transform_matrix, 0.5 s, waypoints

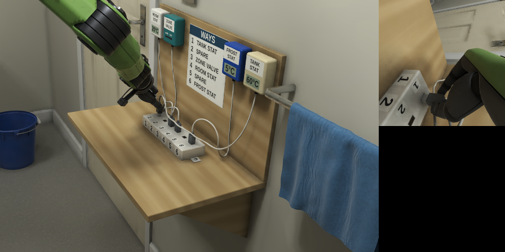R 365 -558 70, 27 -63 -73, 91 42 -3, 6, tips 16 32 124, 16 61 125, 7 44 66, -10 42 58. Camera -921 -513 621, 90 -10 -43, -9 -99 6
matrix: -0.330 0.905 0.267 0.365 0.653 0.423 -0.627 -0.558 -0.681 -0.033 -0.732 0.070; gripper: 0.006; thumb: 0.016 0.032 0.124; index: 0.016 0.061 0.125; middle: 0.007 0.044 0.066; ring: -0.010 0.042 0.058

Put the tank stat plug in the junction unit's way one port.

matrix: -0.334 0.905 0.262 0.365 0.650 0.423 -0.631 -0.557 -0.683 -0.040 -0.730 0.066; gripper: 0.000; thumb: 0.016 0.039 0.122; index: 0.016 0.055 0.124; middle: 0.007 0.044 0.065
